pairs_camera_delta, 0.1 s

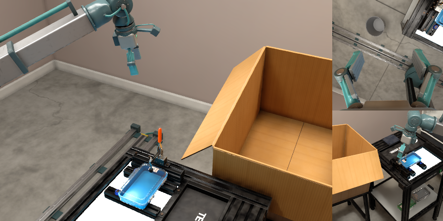R -102 -154 1251, 18 75 63, -4 65 -76, 83. Camera 911, 1 -83 -56

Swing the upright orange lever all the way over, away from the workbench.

position x=+12 y=+43 z=-39 rotation rx=+1.8 ry=-5.9 rz=-10.1 grip=+1
